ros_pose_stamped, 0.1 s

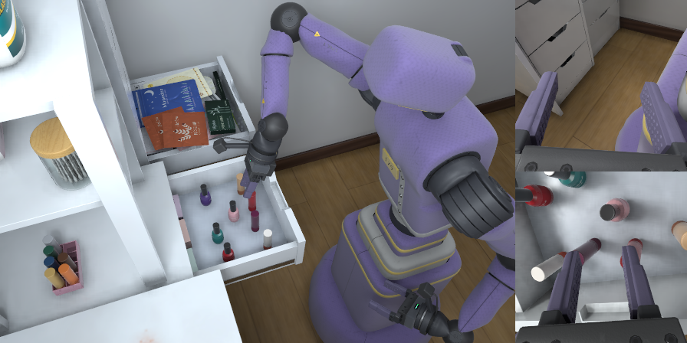R 391 -157 729, 42 16 -89, -12 -97 -23, 33. L 154 143 580, 54 -81 -22, -83 -50 -24, 68. Camera 557 444 1610, -19 -58 -80, -95 32 -1
right_pose: {position: {x: 0.3911, y: -0.1571, z: 0.7292}, orientation: {x: -0.969, y: 0.084, z: -0.209, w: 0.100}}
right_gripper: {position: 0.0330}
left_pose: {position: {x: 0.1540, y: 0.1432, z: 0.5797}, orientation: {x: 0.638, y: -0.449, z: 0.584, w: 0.224}}
left_gripper: {position: 0.0680}

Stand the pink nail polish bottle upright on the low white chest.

right_pose: {position: {x: 0.4039, y: -0.1580, z: 0.7226}, orientation: {x: -0.973, y: 0.030, z: -0.223, w: 0.043}}
left_pose: {position: {x: 0.1538, y: 0.1430, z: 0.5795}, orientation: {x: 0.637, y: -0.449, z: 0.585, w: 0.224}}
